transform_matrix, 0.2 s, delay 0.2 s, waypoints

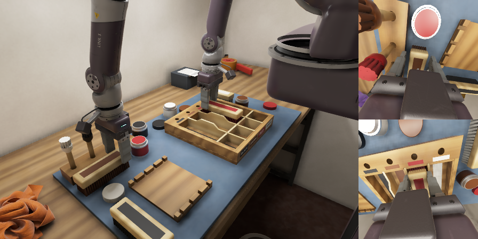R 423 -100 885, 1 0 -100, 1 -100 0, 45. L 471 288 864, 0 0 -100, -100 -1 0, 61. Base. Camera -7 579 1276, 56 -66 -50, -77 -64 -2
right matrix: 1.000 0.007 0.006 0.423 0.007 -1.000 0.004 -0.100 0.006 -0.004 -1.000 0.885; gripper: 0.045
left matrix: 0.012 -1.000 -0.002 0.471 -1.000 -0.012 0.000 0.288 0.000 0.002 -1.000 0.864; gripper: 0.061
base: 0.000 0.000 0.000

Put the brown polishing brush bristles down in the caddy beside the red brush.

right matrix: 1.000 -0.006 0.010 0.422 -0.006 -1.000 0.001 -0.100 0.010 -0.001 -1.000 0.871; gripper: 0.035
left matrix: 0.026 -1.000 -0.002 0.471 -1.000 -0.026 0.005 0.288 -0.005 0.002 -1.000 0.865; gripper: 0.028
